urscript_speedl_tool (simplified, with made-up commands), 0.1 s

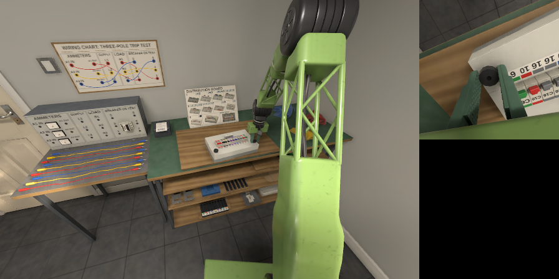R 283 614 749, 0 100 0, -99 0 -13, 27. Base. Head 3 38. Camera 694, 0 62 78, 100 0 0

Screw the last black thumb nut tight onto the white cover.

speedl(in_tool([-0.001, 0.008, 0.000, 0.01, 0.00, -0.50]), a=5)
rq_move(165)
set_base([0.000, 0.000, 0.00])
set_head([0.00, 0.00])
